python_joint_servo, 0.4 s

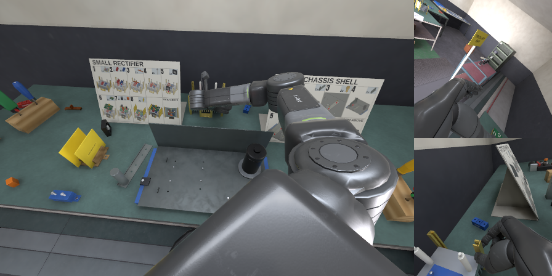R joints 66 52 -91 82 -147 102 6, 483 -504 94, 51 -49 -71, -69 -72 0, 0, tips 15 34 124, 16 55 125, 6 44 70, -10 40 62, -21 39 56. L joints 5 132 19 123 -115 78 -5, 429 415 581, 95 6 -30, 10 -99 10, 96, tips 15 12 123, 21 -106 124, 4 -106 125, -13 -107 122, -28 -104 102. Torso joints 390. Base. Head -39 53. Camera 39 -40 627, 48 -39 -79, -63 -78 0
right.servo_j([1.148, 0.902, -1.587, 1.433, -2.566, 1.786, 0.112])
right.gripper.move(0.000)
right.move_thumb(0.015, 0.034, 0.124)
right.move_index(0.016, 0.055, 0.125)
right.move_middle(0.006, 0.044, 0.070)
right.move_ring(-0.010, 0.040, 0.062)
right.move_little(-0.021, 0.039, 0.056)
left.servo_j([0.092, 2.312, 0.338, 2.155, -2.003, 1.367, -0.081])
left.gripper.move(0.096)
left.move_thumb(0.015, 0.012, 0.123)
left.move_index(0.021, -0.106, 0.124)
left.move_middle(0.004, -0.106, 0.125)
left.move_ring(-0.013, -0.107, 0.122)
left.move_little(-0.028, -0.104, 0.102)
torso.move(0.390)
base.move(0.000, 0.000, 0.000)
head.move(-0.679, 0.918)

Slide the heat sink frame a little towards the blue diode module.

right.servo_j([1.184, 0.950, -1.655, 1.493, -2.535, 1.776, 0.150])
right.move_thumb(0.018, 0.061, 0.113)
right.move_index(0.020, 0.032, 0.115)
right.move_middle(0.006, 0.044, 0.066)
right.move_ring(-0.010, 0.041, 0.057)
right.move_little(-0.021, 0.039, 0.053)
left.servo_j([0.099, 2.309, 0.335, 2.160, -2.004, 1.370, -0.081])
base.move(0.000, 0.000, 0.001)
